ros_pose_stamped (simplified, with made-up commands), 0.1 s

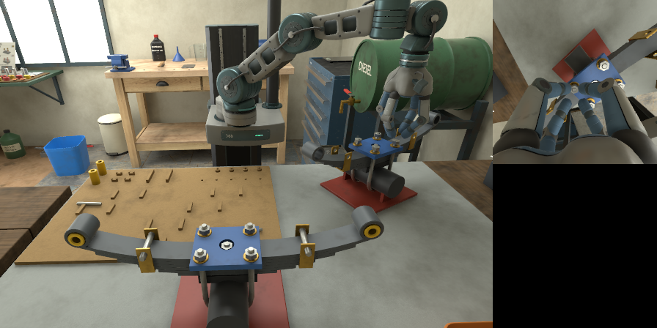R 486 437 194, 0 0 -100, -86 -52 0, 25, tips 0 -22 158, 22 0 158, 0 22 157, -22 0 158. Base. Camera 1216 36 487, -89 1 -46, 2 100 -2
pose: {position: {x: 0.4857, y: 0.4372, z: 0.1938}, orientation: {x: -0.871, y: 0.492, z: 0.000, w: 0.000}}
gripper: {position: 0.0248}
thumb: {thumb_x: 0.0000, thumb_y: -0.0219, thumb_z: 0.1576}
index: {index_x: 0.0219, index_y: 0.0000, index_z: 0.1576}
middle: {middle_x: 0.0000, middle_y: 0.0219, middle_z: 0.1571}
ring: {ring_x: -0.0221, ring_y: 0.0000, ring_z: 0.1576}
base: {forward: 0.0000, left: 0.0000, turn_left: 0.000}

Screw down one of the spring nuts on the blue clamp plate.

pose: {position: {x: 0.4859, y: 0.4372, z: 0.1922}, orientation: {x: -0.869, y: 0.494, z: 0.000, w: 0.000}}
gripper: {position: 0.0252}
thumb: {thumb_x: 0.0000, thumb_y: -0.0217, thumb_z: 0.1576}
index: {index_x: 0.0223, index_y: 0.0000, index_z: 0.1570}
middle: {middle_x: 0.0000, middle_y: 0.0223, middle_z: 0.1572}
ring: {ring_x: -0.0221, ring_y: 0.0000, ring_z: 0.1570}
